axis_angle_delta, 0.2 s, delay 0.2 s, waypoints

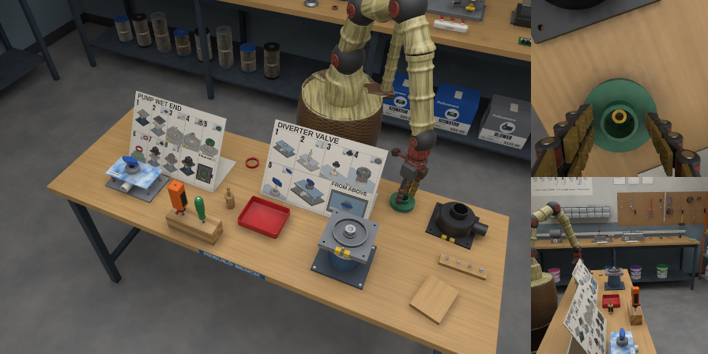R 451 214 50, 0 0 -100, 72 -69 0, 59. Base. Camera 1516 -243 1259, -69 -4 -72, -4 100 -2

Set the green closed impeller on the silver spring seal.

position: 0.0 0.0 -0.4; rotation: -0.67 0.73 0.12 0.3; gripper: 3.2
base: 0.0 0.0 0.0
